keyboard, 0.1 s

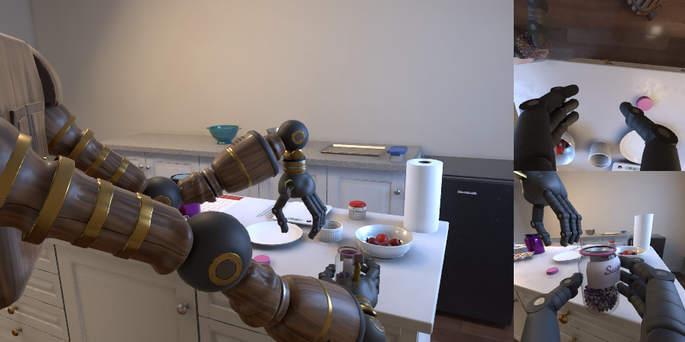R 187 435 834, 10 -2 99, 99 -1 -10, 47, tips 0 -32 145, 23 33 147, 0 33 146, -23 32 146. L 94 386 966, 6 100 -3, -89 7 45, 62, tips 0 40 145, 23 -39 147, 0 -39 146, -23 -39 146. Camera 540, -1 24 97, 100 3 0

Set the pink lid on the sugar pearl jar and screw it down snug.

R> x15 L> a11 f10 w14 q7 j1
